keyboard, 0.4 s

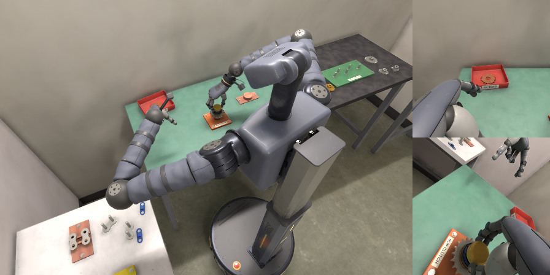R 32 931 960, 0 100 0, -93 0 -38, 35, tips 16 22 124, 24 71 125, 7 72 125, -10 43 56, -22 42 51. L -213 850 819, 37 85 38, 72 0 -69, 96, tips 15 12 123, 24 -106 124, 6 -106 126, -10 -40 66, -21 -39 59. Base. Camera 1031, -2 78 63, 100 3 0

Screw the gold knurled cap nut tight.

R> d1 s1 e19 x15
